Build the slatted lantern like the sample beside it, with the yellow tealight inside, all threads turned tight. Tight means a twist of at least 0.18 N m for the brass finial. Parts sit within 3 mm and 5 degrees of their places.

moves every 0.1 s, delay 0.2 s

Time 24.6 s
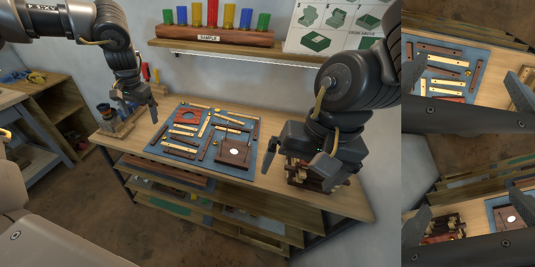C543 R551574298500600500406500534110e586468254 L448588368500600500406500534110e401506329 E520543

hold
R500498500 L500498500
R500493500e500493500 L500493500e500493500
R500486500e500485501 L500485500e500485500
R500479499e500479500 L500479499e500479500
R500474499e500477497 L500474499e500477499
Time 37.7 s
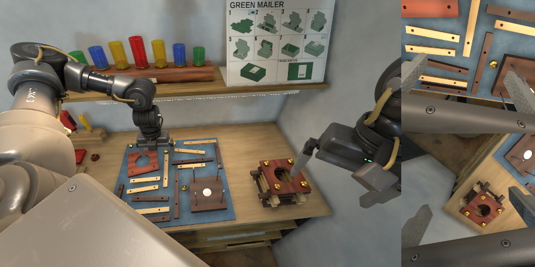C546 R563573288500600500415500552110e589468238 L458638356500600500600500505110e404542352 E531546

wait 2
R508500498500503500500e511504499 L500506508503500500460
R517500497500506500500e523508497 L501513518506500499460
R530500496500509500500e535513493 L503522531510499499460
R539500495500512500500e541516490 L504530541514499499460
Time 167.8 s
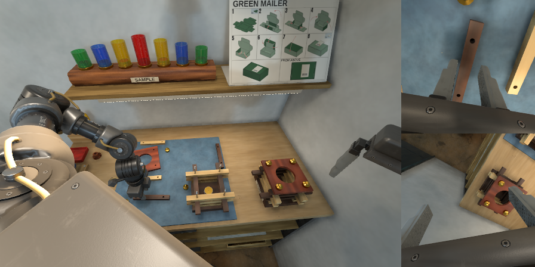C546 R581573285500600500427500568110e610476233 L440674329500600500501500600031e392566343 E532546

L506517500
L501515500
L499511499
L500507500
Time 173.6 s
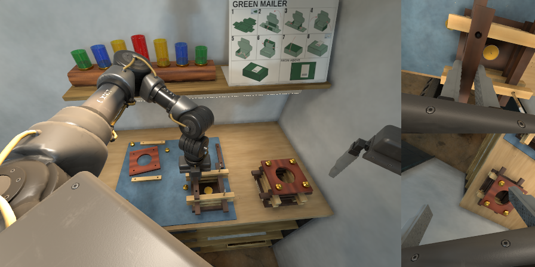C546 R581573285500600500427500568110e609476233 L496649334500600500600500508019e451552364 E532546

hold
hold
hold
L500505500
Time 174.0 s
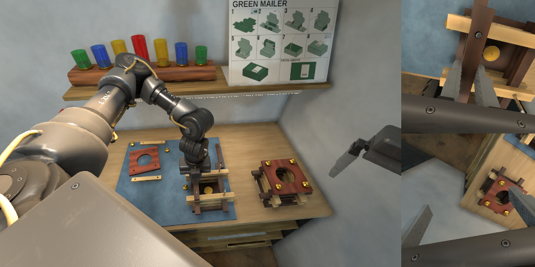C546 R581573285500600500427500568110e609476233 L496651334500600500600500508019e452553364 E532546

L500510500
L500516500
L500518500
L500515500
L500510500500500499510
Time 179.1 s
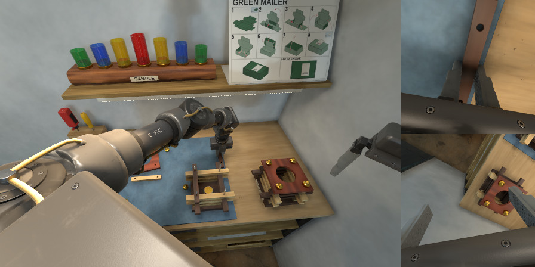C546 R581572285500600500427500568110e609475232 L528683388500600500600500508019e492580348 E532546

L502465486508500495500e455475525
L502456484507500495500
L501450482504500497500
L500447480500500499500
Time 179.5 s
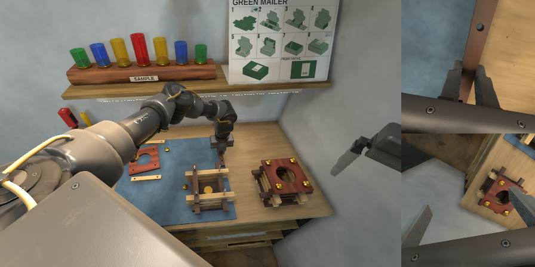C546 R581572285500600500427500568110e609475232 L528672384504600507600495509019e478570357 E532546

L499449477e490464507
L498456469497500502500e495467504
Re499500499 L495469458496500503500e498477501
L493483448495500503500e501489501
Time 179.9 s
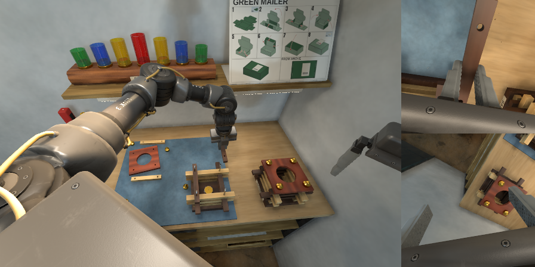C546 R581571285500600500427500568110e609475232 L528653378508599511599492508019e468557362 E532546

Re501498501 L492493443495501503500e506492499
L493500441495501504500e514490497
Re501501501 L494502441495500504500e519490496
L495503450495500503500e517495495
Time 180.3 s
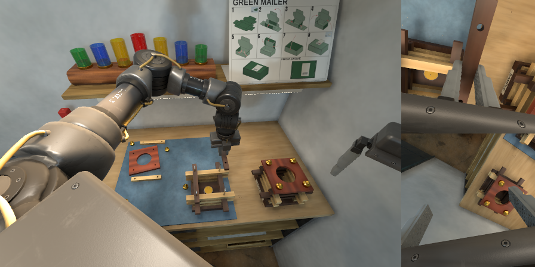C546 R581572285500600500427500568110e609475232 L526641357505600506600495508019e468550362 E532546

L495502463496500503500e512501497
L497501478
hold
hold
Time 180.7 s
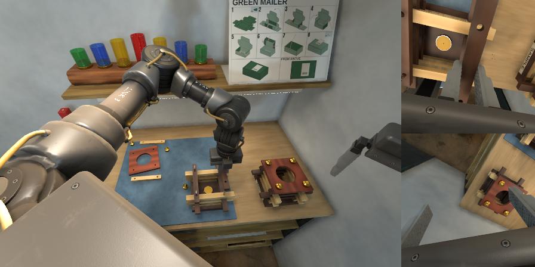C546 R581572285500600500427500568110e609475232 L523642337501600501600499508019e473547361 E532546

hold
hold
hold
L501502499
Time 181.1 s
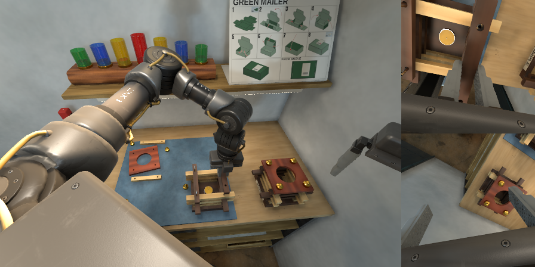C546 R581572285500600500427500568110e609475232 L523642335500600500600500509019e475548360 E532546

L502504499
L501505499
L500505500
L500506500
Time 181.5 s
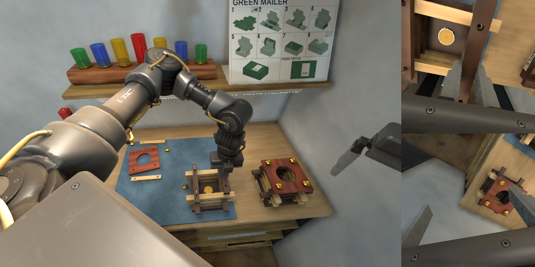C546 R581572285500600500427500568110e609475232 L524643335500600500600500508019e475549360 E532546

L500505500
L500505499
L500505500
L500505500
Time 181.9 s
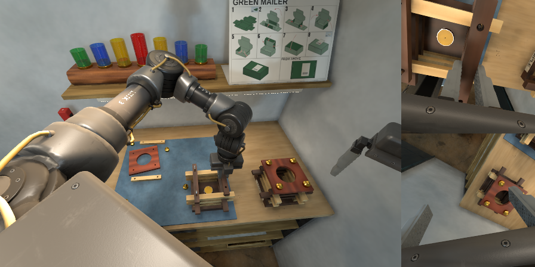C546 R581572285500600500427500568110e609475232 L524645335500600500600500509019e475550360 E532546

L500505500
L500505499
L500505500
hold
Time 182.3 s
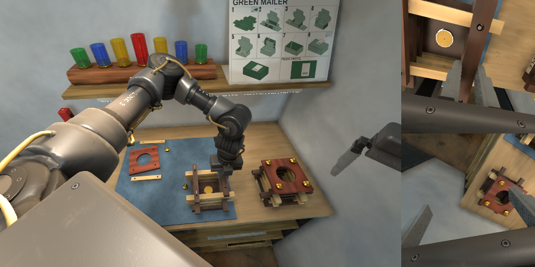C546 R581572285500600500427500568110e609475232 L524647335500600500600500508019e476552360 E532546

hold
hold
Re502496503 L499504500
L499510499
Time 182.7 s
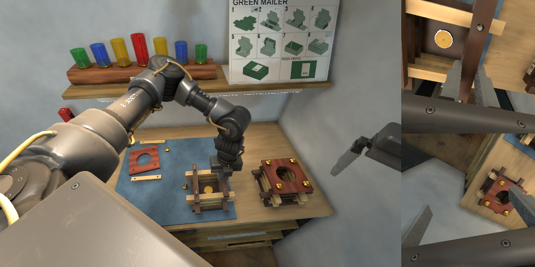C546 R581572285500600500427500568110e609475232 L524649335500600500600500508019e476553360 E532546

L500516500
L500519500
L500515500
L500510500500500500510
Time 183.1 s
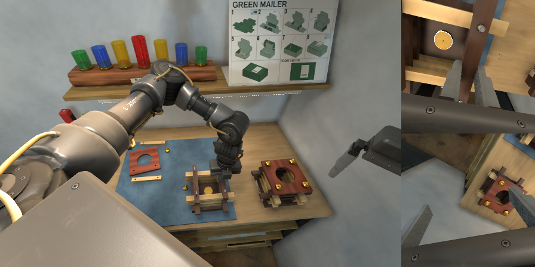C546 R581573285500600500427500568110e610476233 L524654335500600500600500508019e476557360 E532546

L500505500500500500509
hold
hold
hold
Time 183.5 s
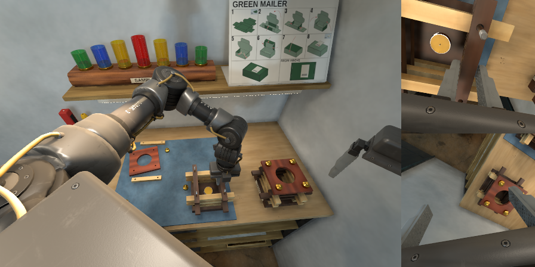C546 R581573285500600500427500568110e610476233 L524659335500600500600500509028e477561359 E532546

hold
L498489500500501500500
L494480501500503500503
L481480504500509500500
L468487507500515500500
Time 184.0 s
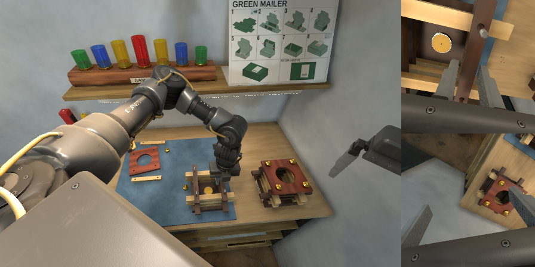C546 R581573285500600500427500568110e609476233 L523656335500600500600500507028e476560359 E532546

L459493509500519500500
L457498510500520500500e460492507
L457500509500520500500e459493505
L458500509500520500500
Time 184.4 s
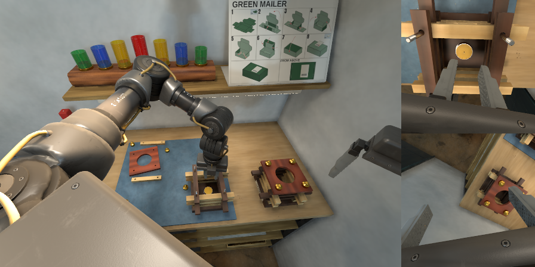C546 R581573285500600500427500568110e610476233 L510651338500600500599500485031e464555362 E532546

L458500509500520500500
L457500509500520500500
L457500509500520500500
L457500510500520500500
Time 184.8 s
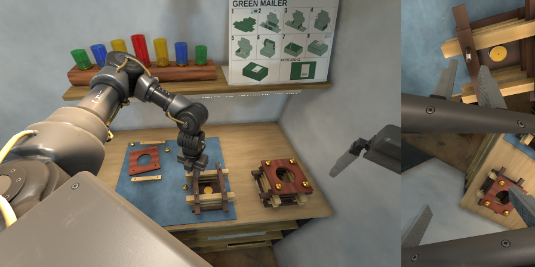C546 R581573285500600500427500568110e609476233 L492651342500600500590500457031e446552364 E532546

L457500510500520501500
L458500509500520501500e455496489
L459501509500520500500e455495486
L460503509500521500500
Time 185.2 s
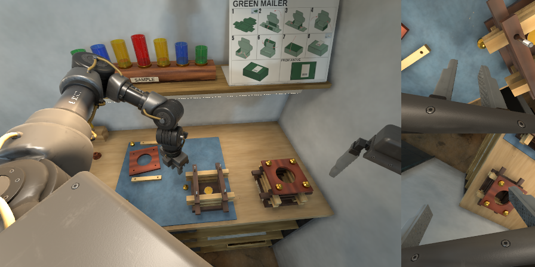C546 R581573285500600500427500568110e610476232 L474651346500600500574500433031e426552361 E532546

L461507508500521500500
L465512508500520500500
L468519507500520500500e472514483
L472525507500520500500e478515486
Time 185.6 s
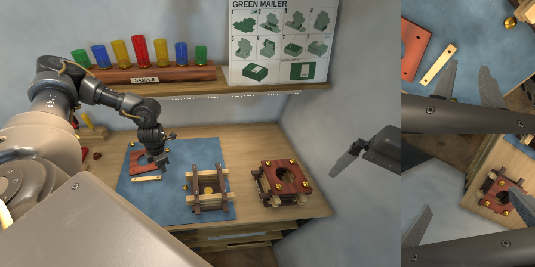C546 R581573285500600500427500568110e610476233 L457654349500600500551500414031e407551354 E532546

L475530506500520500500e486516489
L477534505501520500500e491515492
L482530504501517500500
L487523503500513500500
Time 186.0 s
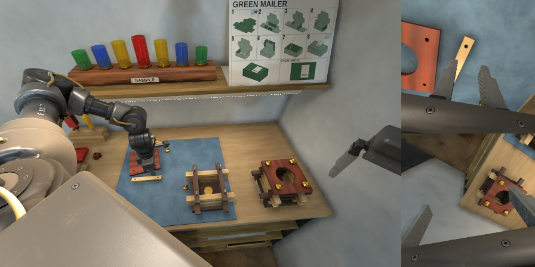C546 R581573285500600500427500568110e610476233 L445665352500600499524499403031e398557349 E532546

L493512501500507500500
hold
hold
hold
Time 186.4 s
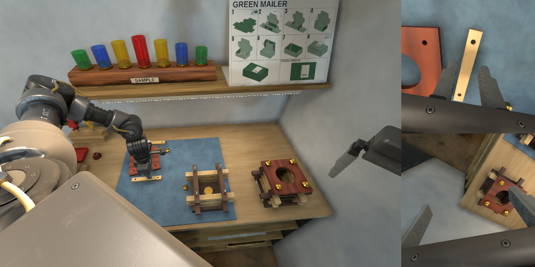C546 R581573285500600500427500568110e610476233 L441673353500600500509500400031e396561347 E532546

L500500500
L498502500
L495506499
L491511499
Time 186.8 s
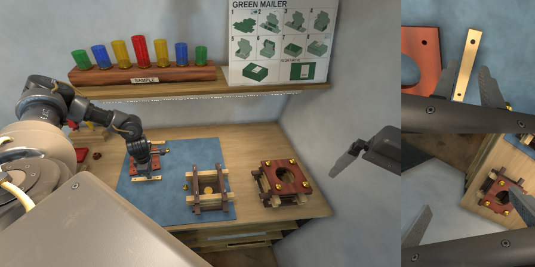C546 R581573285500600500427500568110e610476233 L440673353500600500509500400031e396561347 E532546

L488515498
L489517498
L494516499
L499514500
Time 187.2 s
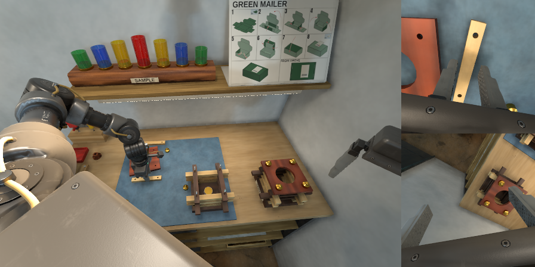C546 R581573285500600500427500568110e610476233 L436678352500600500509500400031e395563346 E532546

L501511500
L501507500
L500503500
hold
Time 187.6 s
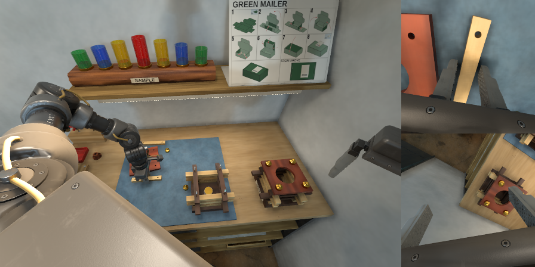C546 R581573285500600500427500568110e610476233 L436684352500600500509500400031e396566346 E532546

hold
L500500500500500500480
hold
hold
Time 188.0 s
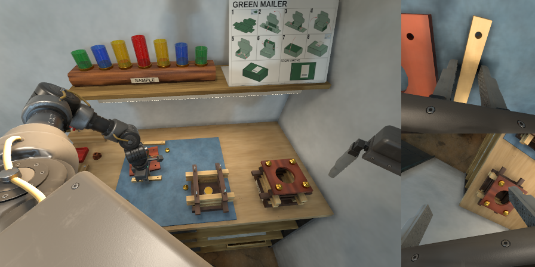C546 R581573285500600500427500568110e610476233 L436685353500600500509500400031e397567347 E532546

hold
hold
hold
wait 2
L501490499
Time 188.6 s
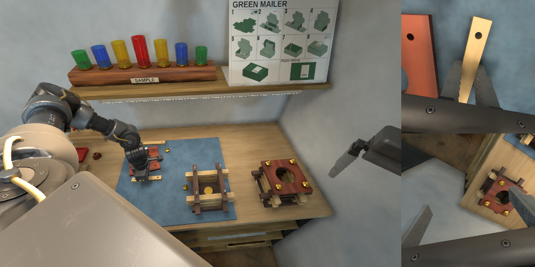C546 R581573285500600500427500568110e610476233 L436685353500600500509500400019e397567347 E532546

L503478499
L515468499
L528461499
L537459499
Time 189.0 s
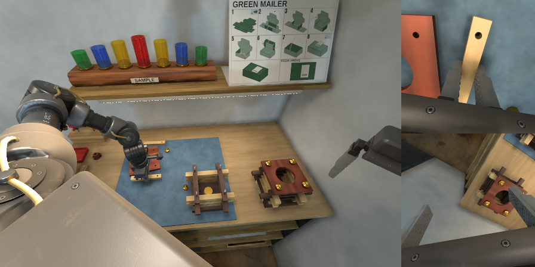C546 R581573285500600500427500568110e610476233 L437679352500600500509500400019e395564346 E532546

L541461498
L543463498
L544464498
L545467497
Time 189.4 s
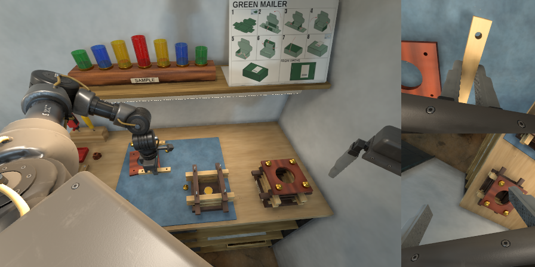C546 R581573285500600500427500568110e610476233 L452662352500600500509500400019e400559350 E532546

L548470497e545483520
L550476497e549483519
L553481497
L555487497
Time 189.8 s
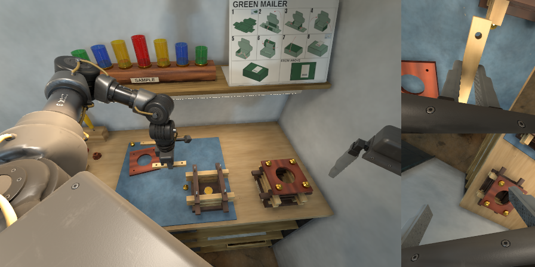C546 R581573285500600500427500568110e610476233 L472648351500600500509500400019e416552358 E532546

L555492497
L555496497
L553499497500501499500
L543500497
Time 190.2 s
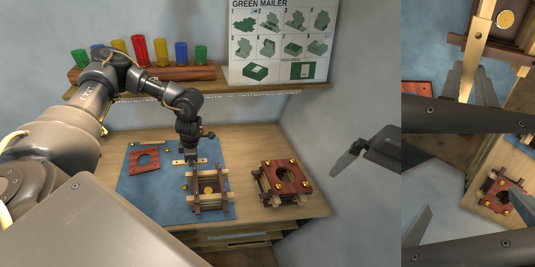C546 R581573285500600500427500568110e609476233 L494643349500600500509500400019e439549363 E532546

L530501498
L514500499
L504500500
hold
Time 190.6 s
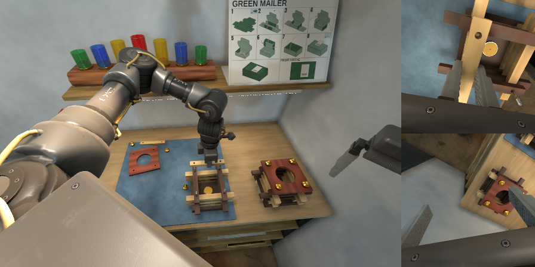C546 R581573285500600500427500568110e609476233 L510643348500600500508500400019e456549364 E532546

hold
hold
L499501499
L498502498
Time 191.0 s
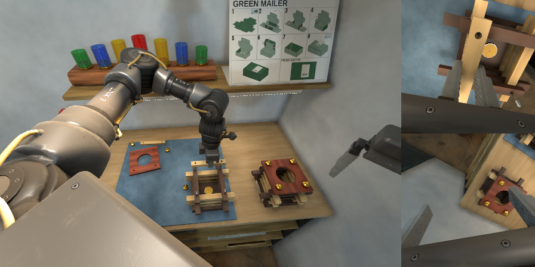C546 R581573285500600500427500568110e610476233 L511643349500600500508500400019e458550363 E532546

L497503497
L498504498
L499505500
L500506500
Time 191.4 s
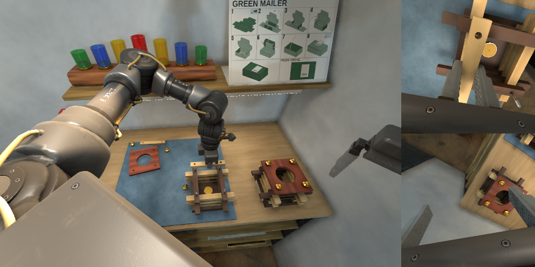C546 R581573285500600500427500568110e609476233 L510645348500600500508500400019e457550363 E532546

L500506500
L500505500e504500500
L500505500
L500505500
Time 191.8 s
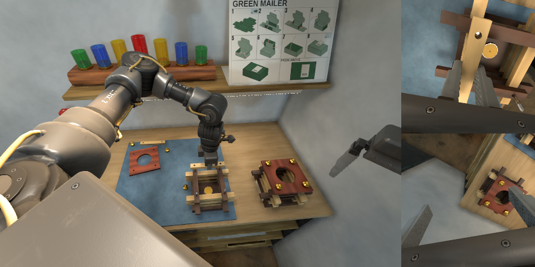C546 R581573285500600500427500568110e609476233 L510647348500600500508500400019e457552363 E532546

L500506499
L500505500
L500505500
L500505500
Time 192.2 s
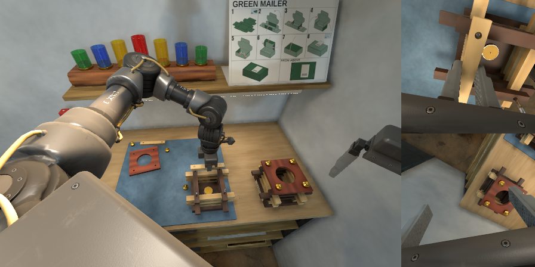C546 R581573285500600500427500568110e610476233 L510650348500600500508500400019e458553363 E532546

L500506500
L500505500
L500505500
L500505500
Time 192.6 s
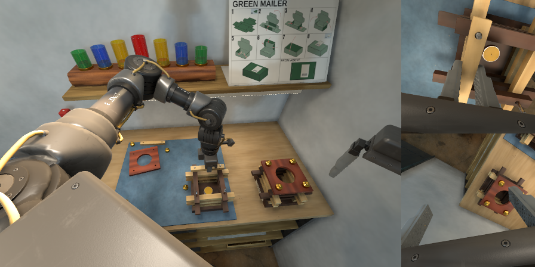C546 R581573285500600500427500568110e609476233 L510652348500600500508500400019e458554363 E532546

L500506500
L500506500
L500505500500500500510
L499502499500500500509
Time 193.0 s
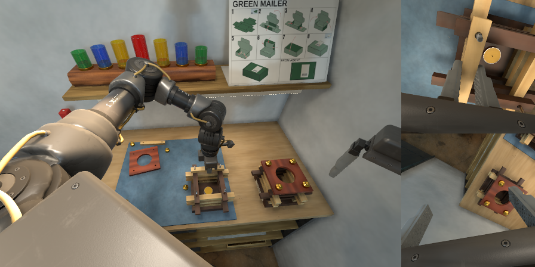C546 R581573285500600500427500568110e609476233 L510654348500600500508500400019e459556363 E532546

hold
L500500500
hold
hold
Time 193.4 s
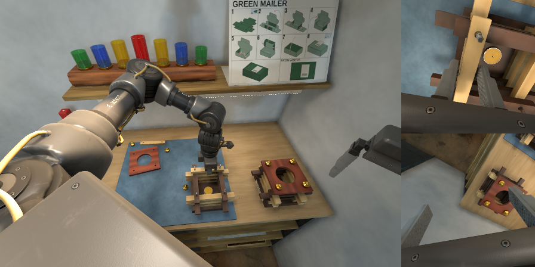C546 R581573285500600500427500568110e610476233 L510655348500600500508500400028e459557363 E532546

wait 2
L498491500501498500503
L496483502501496500500
L490484507502490500500
L484492510503484501500
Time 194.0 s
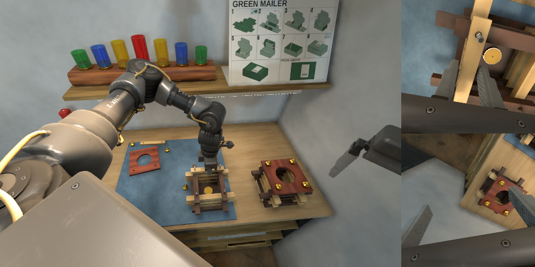C546 R581573285500600500427500568110e609476233 L510654348500600500509500400028e458556363 E532546

L481497513503481500500
L481499514503481500500
L481500513503481500500
L481500512504481499500
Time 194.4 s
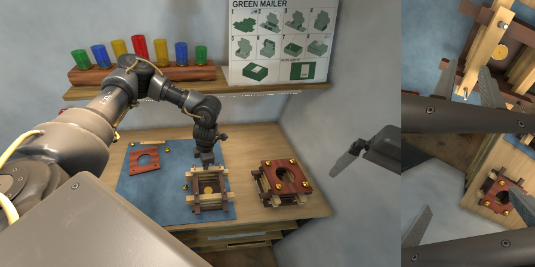C546 R581573285500600500427500568110e609476233 L504650352500600504529504404031e452554364 E532546

L481500513504480499500
L481500512504481499500
L481501512504481499500
L480502512504481498500e483499498
